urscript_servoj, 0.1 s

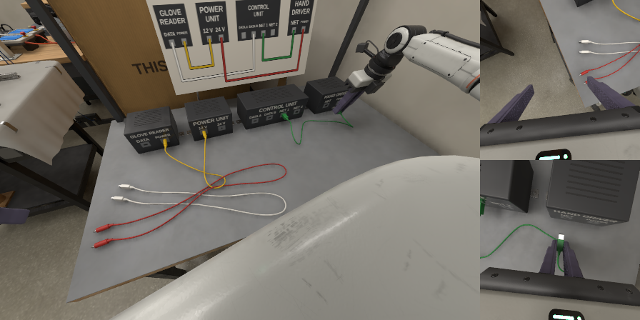R joints 74 86 -72 70 91 -77 -8, 437 -659 66, 25 -3 -97, -15 -99 -1, 15. L joints 95 74 -76 116 96 -92 17, 435 325 172, 24 -11 -97, -42 -91 0, 128. Torso joints 272. Base. Head -29 52. Camera 136 -36 453, 54 -29 -79, -48 -88 0
servoj([1.2852, 1.5061, -1.2563, 1.2292, 1.5879, -1.3396, -0.1317]) # right
rq_move(226) # right
servoj([1.6661, 1.2979, -1.3200, 2.0169, 1.6691, -1.6142, 0.2989]) # left
rq_move(0) # left
set_torso([0.272])
set_base([0.000, 0.000, 0.0000])
set_head([-0.4987, 0.9077])

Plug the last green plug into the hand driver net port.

servoj([1.2747, 1.4211, -1.2551, 1.1166, 1.5587, -1.3122, -0.1446]) # right
rq_move(240) # right
